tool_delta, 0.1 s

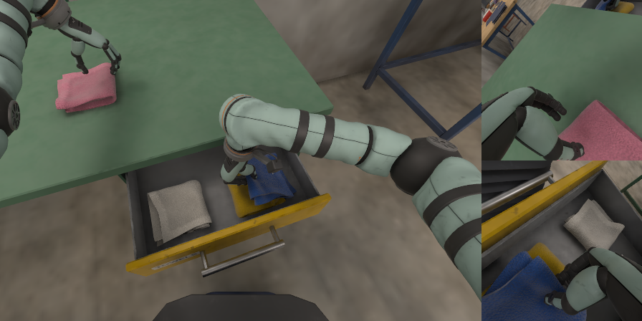R 17 499 248, 47 87 17, -82 50 -28, 5, tips 14 23 105, 19 40 105, 4 41 105. L -343 371 480, -24 97 -9, -91 -26 -34, 46, tips 13 -10 104, 17 -68 105, 3 -69 105. Base. Head 0 45. Camera 1253, 0 86 52, 100 0 0

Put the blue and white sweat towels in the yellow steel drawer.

R500500500500500500495t501524491i498488494m500497497 L500499505500500500501t500500500i500500500m500500500 B500500500 E500501
